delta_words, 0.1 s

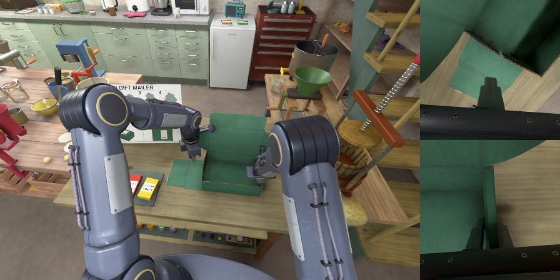R 219 715 460, 17 88 44, 98 -14 -10, 18. L -72 628 485, 0 100 0, 32 0 -95, 0. Base. Head 11 47. Camera 740, 0 73 69, 100 0 0

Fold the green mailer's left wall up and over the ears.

R left 5 down 12 away 1 tipaway 1 close 3 L left 19 down 1 away 3 ccw 10 B500500500
